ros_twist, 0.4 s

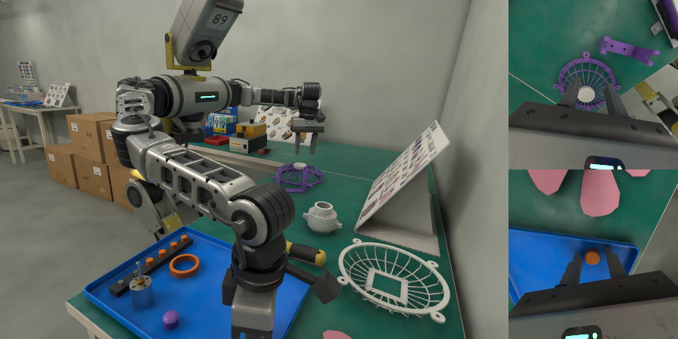R 566 -454 20, 0 1 -100, 37 -93 -1, 42. L 394 199 132, 0 0 -100, -84 -54 0, 44. Base. Camera 690 -695 375, -47 82 -33, 86 50 3

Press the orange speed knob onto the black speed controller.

right_twist: {linear: {x: 0.000, y: 0.001, z: -0.001}, angular: {x: 0.00, y: 0.00, z: 0.00}}
right_gripper: {position: 0.002}
left_twist: {linear: {x: 0.000, y: 0.000, z: 0.000}, angular: {x: 0.00, y: 0.00, z: 0.00}}
left_gripper: {position: 0.044}
cmd_vel: {linear: {x: 0.000, y: 0.000}, angular: {z: 0.000}}
